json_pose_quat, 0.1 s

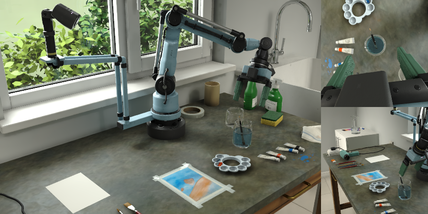R 268 178 169, 9 -44 -90, -98 -19 0, 94. Camera 1047 -846 637, -73 57 -36, 62 78 -2
{"arm": {"position": [0.268, 0.178, 0.169], "rotation": [0.144, 0.752, -0.619, 0.177], "gripper": 0.094}}

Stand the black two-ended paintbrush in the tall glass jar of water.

{"done": true}
